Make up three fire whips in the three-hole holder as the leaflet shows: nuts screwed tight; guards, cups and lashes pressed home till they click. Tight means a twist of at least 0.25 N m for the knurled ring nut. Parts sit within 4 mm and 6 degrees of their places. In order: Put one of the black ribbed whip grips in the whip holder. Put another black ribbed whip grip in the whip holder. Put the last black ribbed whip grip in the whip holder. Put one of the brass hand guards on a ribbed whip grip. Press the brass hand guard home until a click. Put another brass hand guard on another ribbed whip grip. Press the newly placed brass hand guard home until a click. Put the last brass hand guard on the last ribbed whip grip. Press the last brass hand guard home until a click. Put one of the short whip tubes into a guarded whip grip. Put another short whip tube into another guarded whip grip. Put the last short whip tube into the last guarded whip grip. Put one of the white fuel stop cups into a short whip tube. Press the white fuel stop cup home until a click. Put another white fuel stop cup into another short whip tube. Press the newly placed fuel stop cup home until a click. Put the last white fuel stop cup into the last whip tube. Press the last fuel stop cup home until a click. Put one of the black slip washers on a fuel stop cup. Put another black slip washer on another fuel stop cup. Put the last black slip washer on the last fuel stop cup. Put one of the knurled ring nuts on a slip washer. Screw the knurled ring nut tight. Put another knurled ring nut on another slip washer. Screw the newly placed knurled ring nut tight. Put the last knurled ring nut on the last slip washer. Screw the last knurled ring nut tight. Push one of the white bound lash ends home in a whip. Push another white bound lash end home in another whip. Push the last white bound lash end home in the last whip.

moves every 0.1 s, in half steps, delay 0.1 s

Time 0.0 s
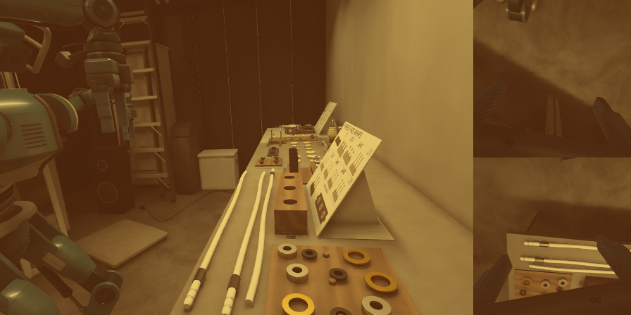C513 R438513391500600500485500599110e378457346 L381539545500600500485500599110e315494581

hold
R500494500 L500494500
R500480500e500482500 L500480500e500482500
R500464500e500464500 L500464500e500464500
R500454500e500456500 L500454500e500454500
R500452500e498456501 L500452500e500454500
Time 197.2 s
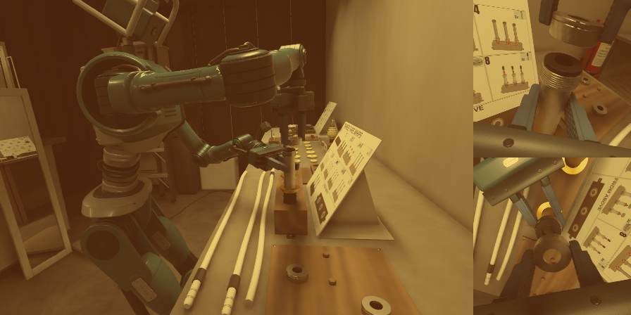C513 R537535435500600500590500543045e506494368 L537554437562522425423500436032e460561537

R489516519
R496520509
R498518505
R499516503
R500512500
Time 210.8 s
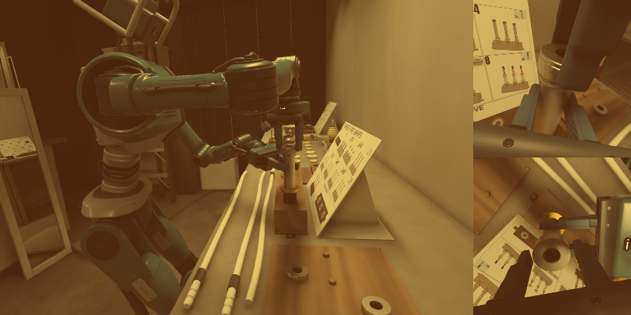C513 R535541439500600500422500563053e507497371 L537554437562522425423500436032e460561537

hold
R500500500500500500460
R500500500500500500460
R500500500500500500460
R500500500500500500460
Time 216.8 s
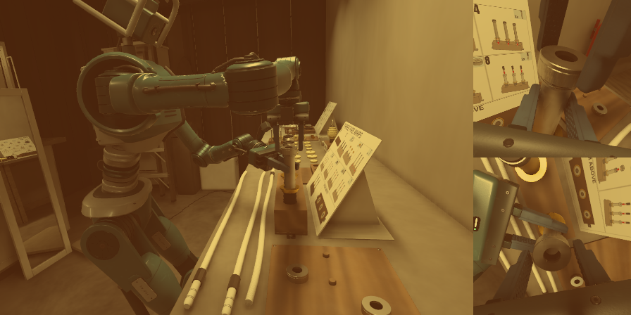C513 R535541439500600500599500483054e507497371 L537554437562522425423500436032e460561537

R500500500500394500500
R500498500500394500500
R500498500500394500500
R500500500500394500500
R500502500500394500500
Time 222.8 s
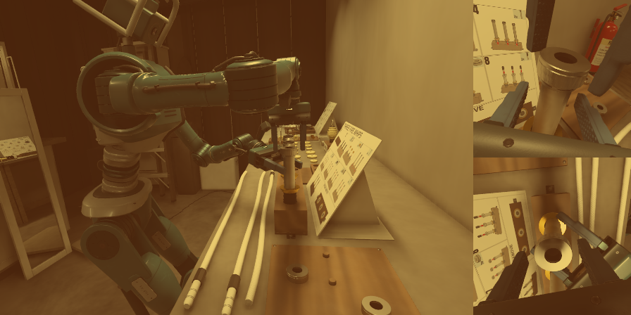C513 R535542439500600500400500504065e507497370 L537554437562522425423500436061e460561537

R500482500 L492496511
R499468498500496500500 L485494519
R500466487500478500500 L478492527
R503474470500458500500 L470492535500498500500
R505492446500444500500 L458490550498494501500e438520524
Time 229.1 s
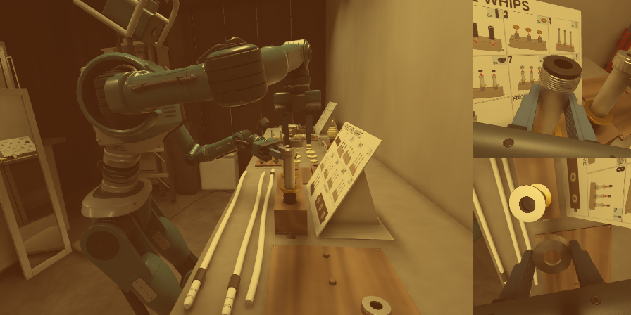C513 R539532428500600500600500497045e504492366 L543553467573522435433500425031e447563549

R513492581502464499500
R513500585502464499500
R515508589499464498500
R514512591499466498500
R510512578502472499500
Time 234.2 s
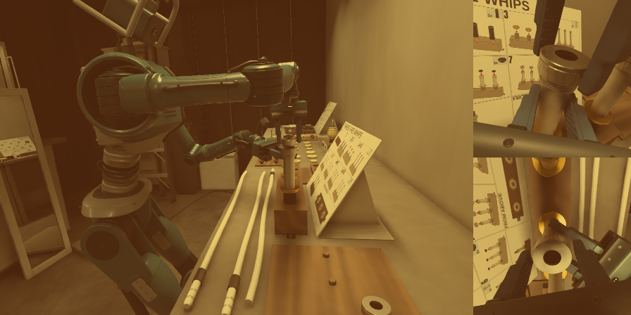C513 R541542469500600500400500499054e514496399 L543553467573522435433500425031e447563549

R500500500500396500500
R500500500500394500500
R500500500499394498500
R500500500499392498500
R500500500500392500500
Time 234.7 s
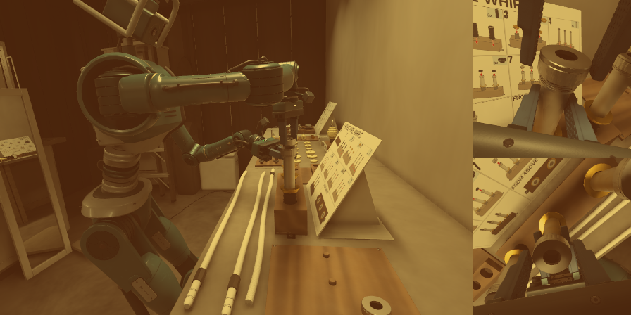C513 R541541469500600500449500414054e514495399 L543553467573522435433500425031e447563549

R500500500500394500500
R500500500500394500500
R500500500500394500500
R500500500499394498500
R500500500499394498500
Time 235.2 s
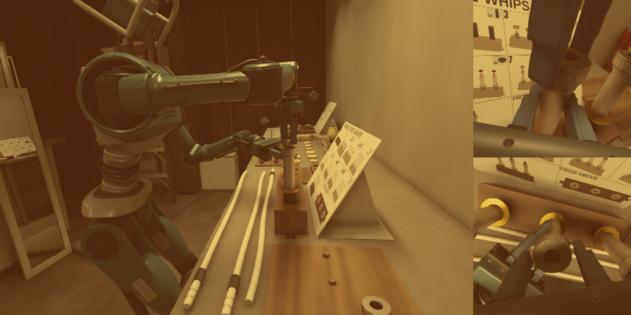C513 R541541469500600500538500407054e514495399 L543553467573522435433500425031e447563549

R500500500500394500500
R500500500500394500500
R500500500500394500500
R500500500500392500500
R500500500500392500500
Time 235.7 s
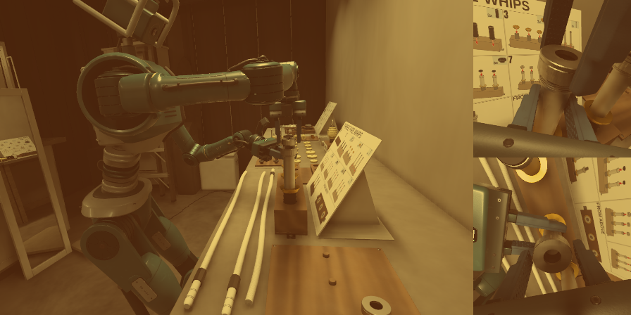C513 R541541469500600500599500484054e514495399 L543553467573522435433500425031e447563549

R500500500500394500500
R500500500500394500500
R500500500500394500500
R500500500500394500500
R500500500500394500500
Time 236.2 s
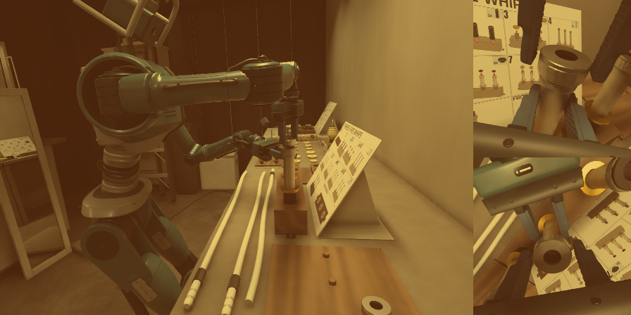C513 R541541469500600500565500576054e514495399 L543553467573522435433500425031e447563549

R500500500500394500500
R500500500499392498500
R500500500499392498500
R500500500500394500500
R500500500500394500500
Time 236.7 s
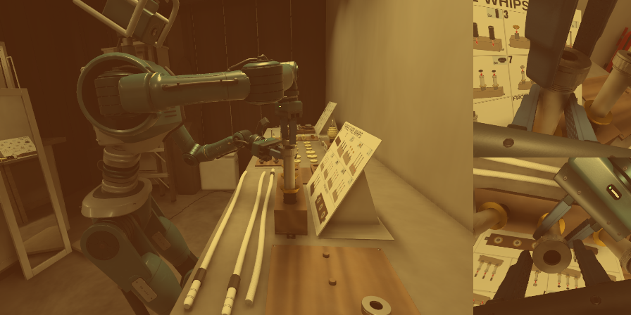C513 R541541469500600500469500595054e514495399 L543553467573522435433500425031e447563549

R500500500500402500500
R500500500500438500500
hold
hold
hold
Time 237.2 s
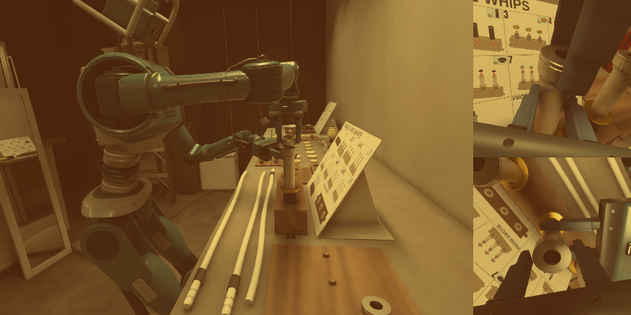C513 R541541469500600500416500554054e514495399 L543553467573522435433500425031e447563549

R500500500500500500460
R500500500500500500460
R500500500500500500460
R500500500500500500490
R500500500500500500490
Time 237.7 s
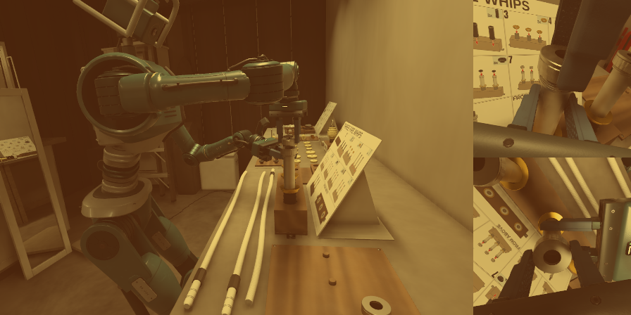C513 R541541469500600500416500554045e514495399 L543553467573522435433500425031e447563549

R500500500500500500490
R500500500500524500500
R500500500500568500500
R500500500500598500500
R500500500500606500500
R500500500500606500500
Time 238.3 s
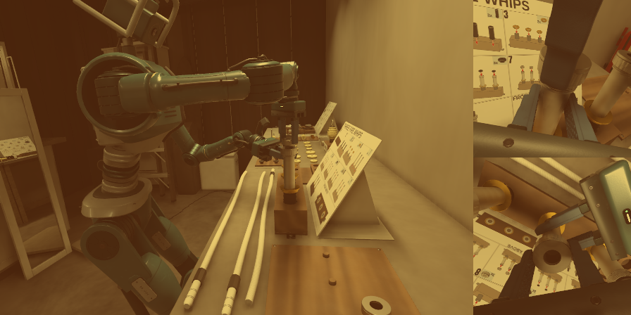C513 R541541469500600500466500594045e514495399 L543553467573522435433500425031e448562549

R500500500501606502500
R500500500501606502500
R500500500500608500500
R498500501500608500500
R500500500501606502500
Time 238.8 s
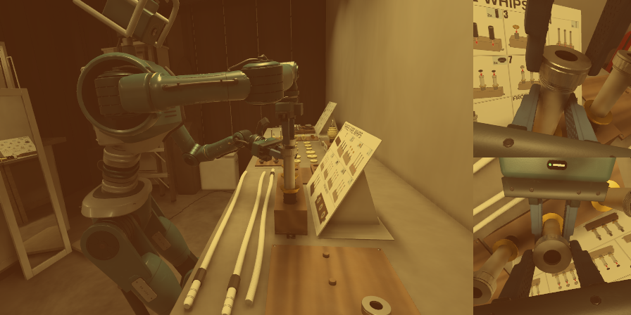C513 R541541469500600500554500584045e514495399 L543553467573522435433500426031e448562549

R500500500501606502500
R500500500500608500500
R500500500500608500500
R500500500500606500500
R500500500500606500500
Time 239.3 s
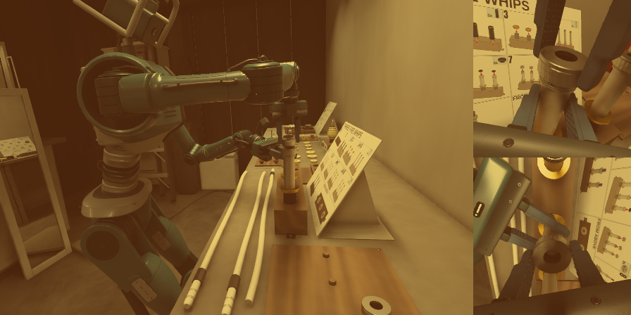C513 R541542469500600500600500498045e514495399 L543553467573522435433500426031e448562549

R500500500500606500500
R498500501500606500500
R497500499503608501500
R500500500503608501500
R500500500501606502500
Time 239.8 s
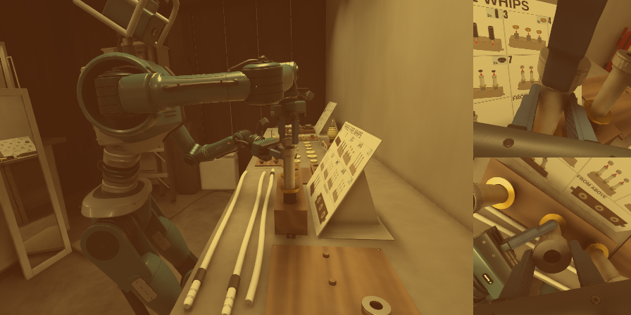C513 R541542469501600500550500414045e514495399 L542553467573522435433500426031e447562549

R498500501501606502500
R498500501501608502500
R498500501503608501500
R500500500502606499500
R500500500502606499500
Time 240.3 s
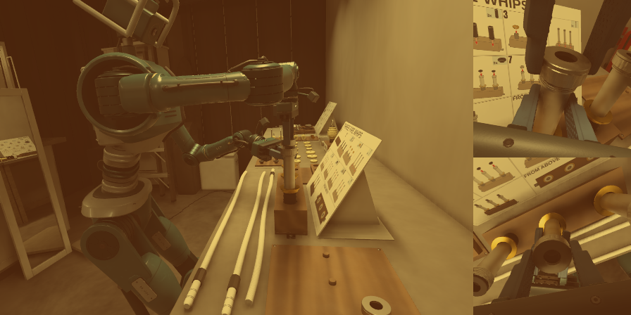C513 R541542469500600499453500412045e514495399 L542553467573522435433500426031e447562549

R500500500502606499500
R501500502502608499500
R501500502502608499500
R501500502502582499500
R500500500502538499500
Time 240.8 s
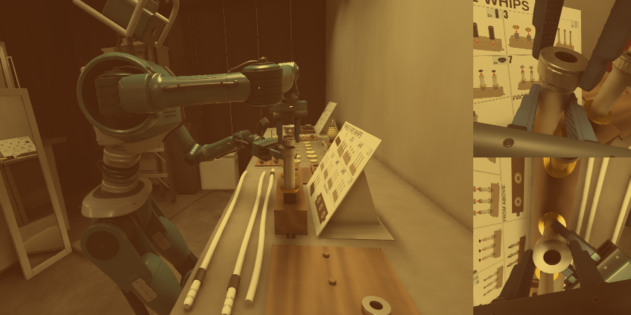C513 R541542469500600499400500492045e514496400 L542553467573522435433500426031e447562549

hold
hold
R500500500500500500510
R500500500500500500508
hold
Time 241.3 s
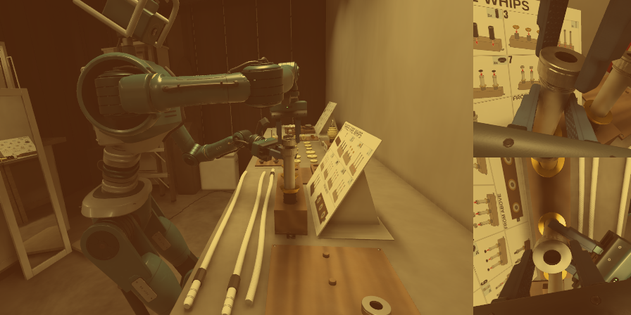C513 R541542469500600500400500501050e514496399 L542553467573522435433500425031e447563549

hold
R500500500500492500500
R500500500500454500500
R500500500500414500500
R500500500499398498500
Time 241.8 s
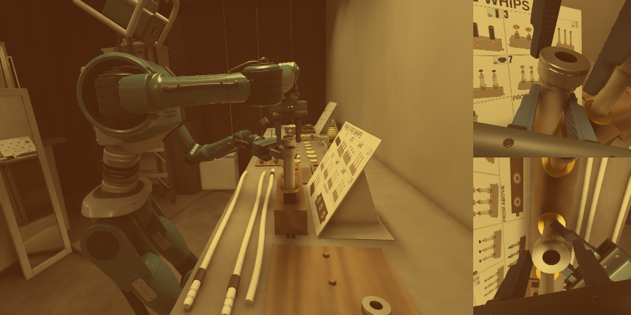C513 R541542469500600500403500477053e514496399 L543553467573522435433500425031e447563549

R500500500499394498500
R500500500500394500500
R500500500500394500500
R500500500500394500500
R500500500500392500500
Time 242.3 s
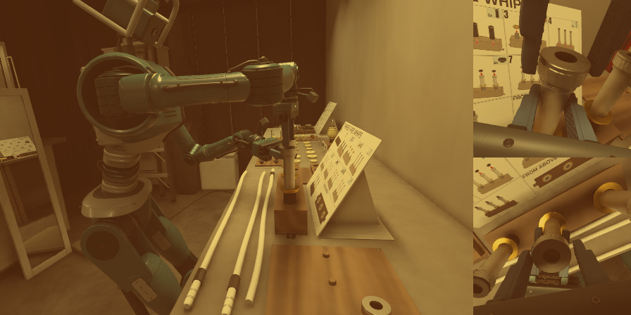C513 R541542469500600500468500405053e514495399 L543553467573522435433500425031e447563549

R500500500500392500500
R500500500499394498500
R500500500499394498500
R500500500500394500500
R500500500500394500500
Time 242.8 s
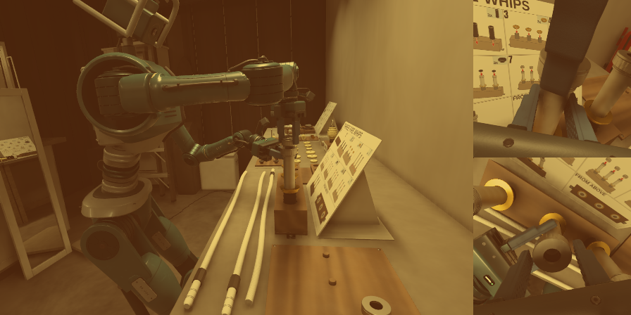C513 R541542469500600500564499423053e514495399 L543553467573522435433500425031e447563549

R502500499500394500500
R500500500500394500500
R500500500500392500500
R500500500500392500500
R500500500500394500500
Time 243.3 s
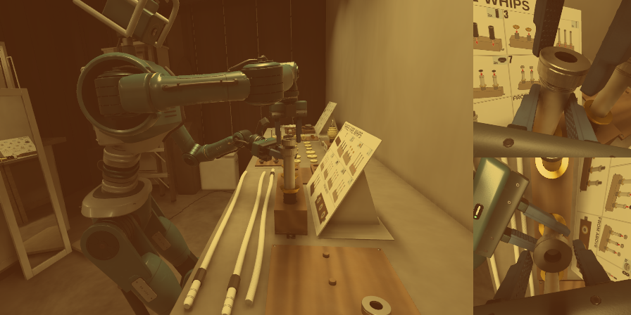C513 R541542469500600500599500515053e514495399 L543553467573522435433500425031e447563549

R500500500500394500500
R500500500500394500500
R500500500500394500500
R500500500500394500500
R500500500500394500500
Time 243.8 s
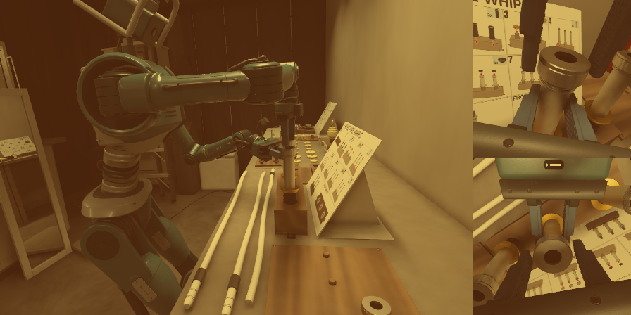C513 R541542469500600500539500592053e514495399 L543553467573522435433500425031e447563549

R500500500499394498500
R500500500499392498500
R500500500500392500500
R500500500500394500500
R500500500500402500500
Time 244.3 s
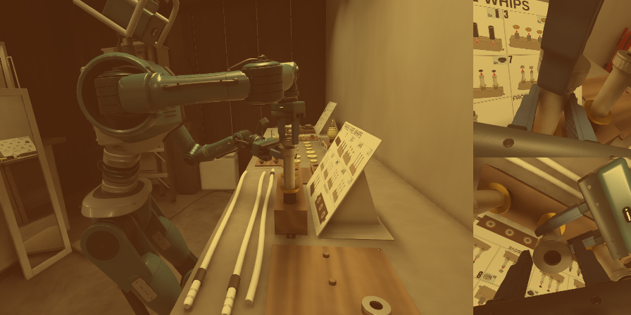C513 R541542469500600500442500582053e514495399 L543553467573522435433500425031e447563549

R500500500500438500500
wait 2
R500500500500500500500
hold
R500500500500500500460
R500500500500500500460
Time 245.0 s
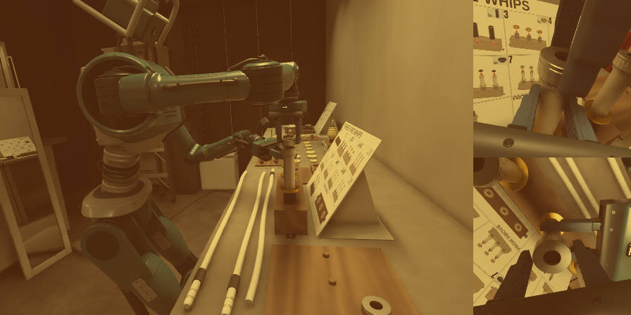C513 R541542469500600500416500554052e514495399 L543553467573522435433500425031e447563549

R501500502500500500460
R501500502500500500460
R500500500500508500490
R500500500500546500490
R500502500500586500490
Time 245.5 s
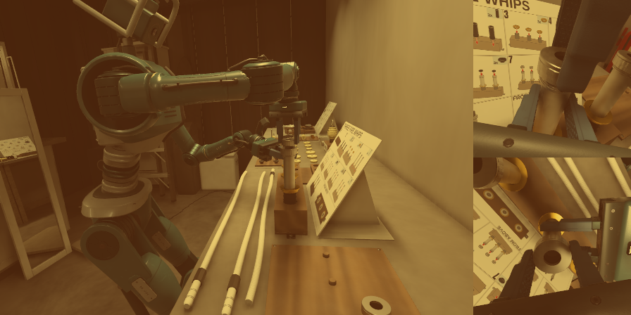C513 R541542469500600500420500560045e514495399 L543553467573522435433500425031e447563549

R500502500500604500500
R500502500500606500500
R500502500501606502500
R500502500501606502500
R500502500500608500500
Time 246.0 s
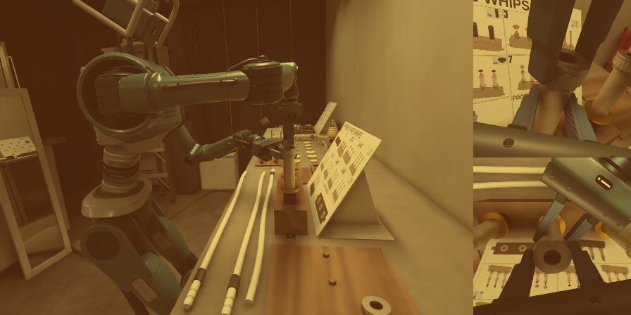C513 R541542469500600500506500600045e514495399 L543553467573522435433500425031e448562549

R500502500500608500500
R500502500503606501500
R502502499503606501500
R500502500500608500500
R500502500500608500500
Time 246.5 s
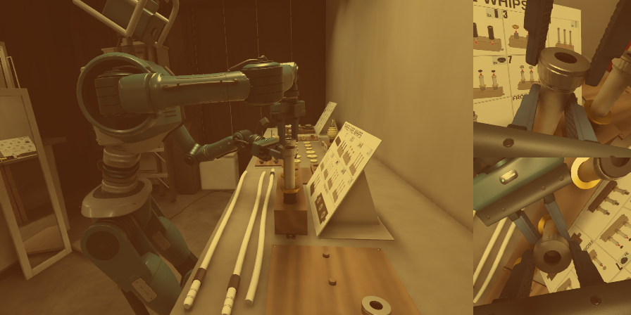C513 R541542469500600500593500538045e514495399 L542553467573522435433500426031e448562549

R500502500500606500500
R501500497500606500500
R499500498500606500500
R499500498500608500500
R500502500500608500500
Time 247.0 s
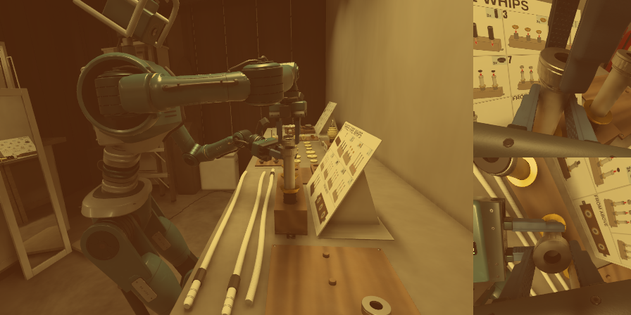C513 R541542469500600500586500449045e514495399 L542553467573522435433500426031e448563549

R500502500500606500500
R500502500500606500500
R497500499502606499500
R497500499502606499500
R498500501501608502500
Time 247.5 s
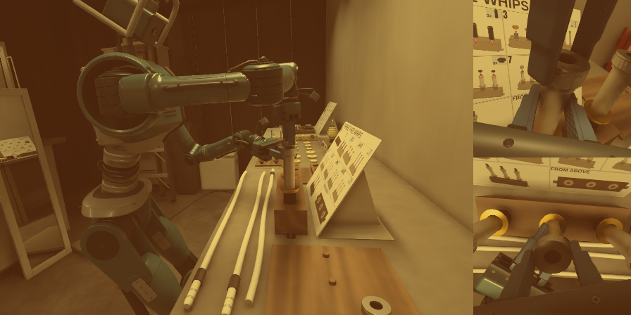C513 R541542469501600500502500400045e514496399 L542553467573522435433500426031e447562549

R498502501501608502500
R498502501503606501500
R498500501503606501500
R499500503503606501500
R499500503503606501500
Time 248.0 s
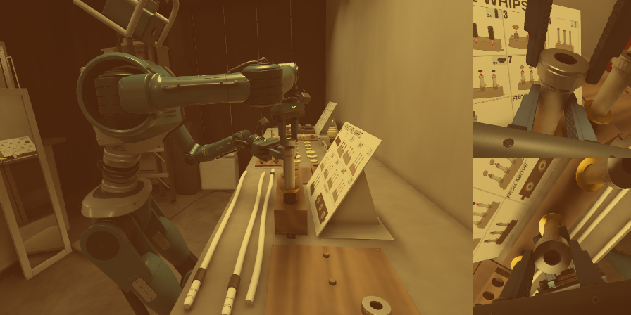C513 R541542468500600499416500446045e514496399 L542553467573522435433500426031e447562549

R499500503502600499500
R500500500502562499500
hold
hold
R501500502500500500500
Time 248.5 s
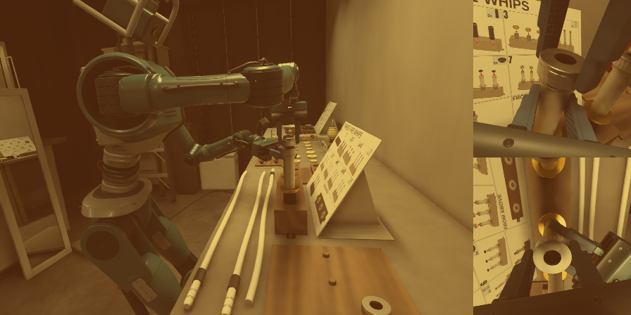C513 R541542469500600500400500501045e514496399 L542553467573522435433500426031e447563549

hold
hold
R500500500502500499510
R500500500502500499509
hold
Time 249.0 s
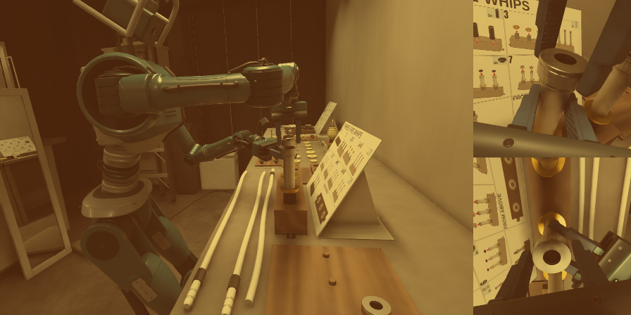C513 R541542469500600500400500501054e514496399 L543553467573522435433500425031e447563549

hold
R500500500500494500500
R500500500500456500500
R500500500500414500500
R500500500499396498500
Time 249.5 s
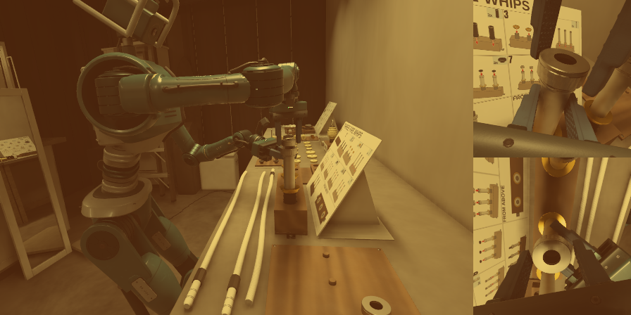C513 R541542469500600500403500478054e514496399 L543553467573522435433500425031e447563549

R500500500499394498500
R500500500500394500500
R500500500500394500500
R500500500499394498500
R500500500499394498500
